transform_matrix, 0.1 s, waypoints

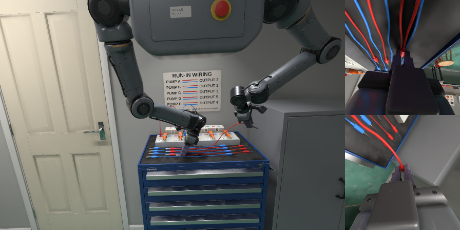R 312 -312 193, 45 -46 -76, 65 -41 64, 13. L 364 31 21, 3 42 -91, -100 7 0, 13. Base. Camera -547 59 463, 97 2 -23, 1 -100 -5
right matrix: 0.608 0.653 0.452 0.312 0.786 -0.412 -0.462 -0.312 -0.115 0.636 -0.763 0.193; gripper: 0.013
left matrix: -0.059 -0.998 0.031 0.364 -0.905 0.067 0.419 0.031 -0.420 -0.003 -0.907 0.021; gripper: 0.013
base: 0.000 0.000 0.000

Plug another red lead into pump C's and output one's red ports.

right matrix: 0.607 0.654 0.451 0.312 0.785 -0.408 -0.466 -0.312 -0.121 0.637 -0.761 0.192; gripper: 0.000
left matrix: -0.059 -0.998 0.030 0.364 -0.906 0.066 0.417 0.031 -0.418 -0.003 -0.908 0.021; gripper: 0.000
